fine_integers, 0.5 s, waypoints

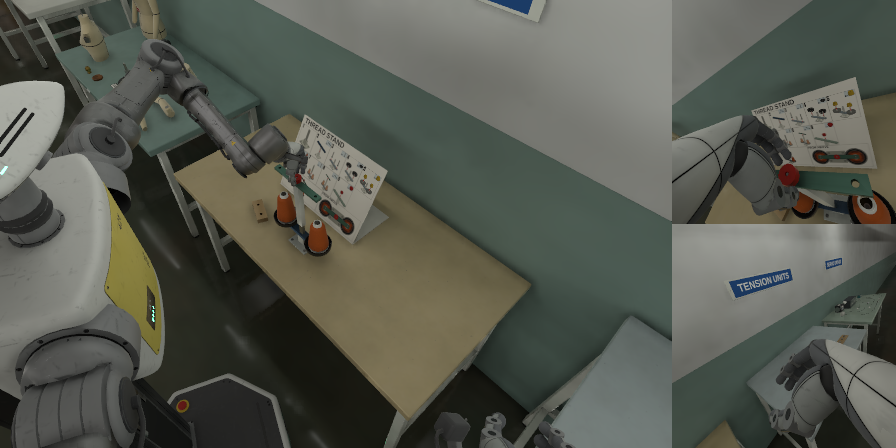R 565 -426 638, 51 57 -65, 74 -67 0, 36, tips 14 24 134, 26 77 136, 7 77 135, -11 43 71. L 512 425 327, 2 -2 -100, -57 -82 1, 39, tips 14 -23 134, 26 -78 135, 7 -78 135, -11 -44 71. Base. Camera 307 -472 1192, 22 60 -77, 94 -35 0
56452,-42626,63835,-23559,-10477,-10916,3603,1422,2430,13440,2597,7652,13595,738,7654,13541,-1093,4333,7082,51206,42522,32734,29887,-9263,313,3864,1412,-2336,13389,2611,-7810,13495,684,-7830,13531,-1079,-4362,7119,0,0,0

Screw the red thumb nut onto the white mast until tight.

56416,-42681,63818,-23550,-10482,-10916,3599,1428,2364,13442,2594,7657,13593,735,7622,13541,-1093,4332,7091,51160,42395,32845,31311,-2090,51,3900,1398,-2335,13459,2611,-7812,13493,684,-7824,13534,-1077,-4361,7128,-1,2,-4
